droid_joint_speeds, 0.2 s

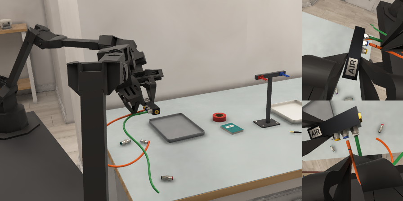R joints 57 20 75 -3 68 -114, 348 -42 1000, 19 22 -96, -12 -96 -24, 5. L joints 43 33 61 34 65 116, 420 -6 996, -8 -62 -78, -99 13 0, 22. Camera -101 -1000 1423, 44 83 -35, 87 -49 -6

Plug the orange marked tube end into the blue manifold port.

[-0.04, 0.12, -0.20, 0.14, 0.26, -0.14, 0.99, 0.00, 0.00, 0.00, 0.00, 0.00, 0.00, 0.75]
